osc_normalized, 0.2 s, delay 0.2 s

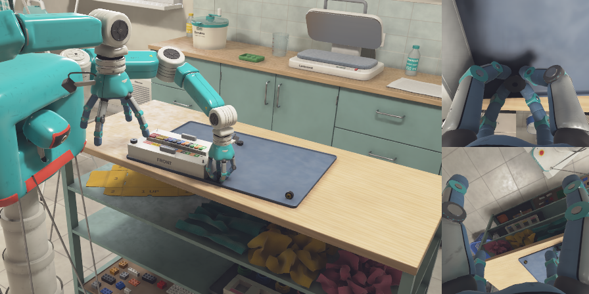R 392 -150 367, 0 0 -100, 0 100 0, 126, tips 0 -73 123, 72 0 123, 0 72 123, -72 0 123. L 507 353 19, 0 1 -100, 89 47 0, 19, tips 0 15 122, 16 0 122, 0 -17 122, -16 0 122. Base. Camera 849 -1022 756, -22 89 -40, 97 26 4

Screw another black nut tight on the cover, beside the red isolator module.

[0.000, 0.000, 0.000, 0.000, 0.000, 0.000, -1.00, 0.000, 0.000, 0.000, 0.000, 0.000, 0.000, 0.000, 0.000, 0.000, 0.000, 0.000, 0.000, -0.083, 0.059, 0.240, -0.001, 0.002, 0.136, 0.94, 0.000, 0.000, 0.000, 0.000, 0.000, 0.000, 0.000, 0.000, 0.000, 0.000, 0.000, 0.000, 0.000, 0.000, 0.000]
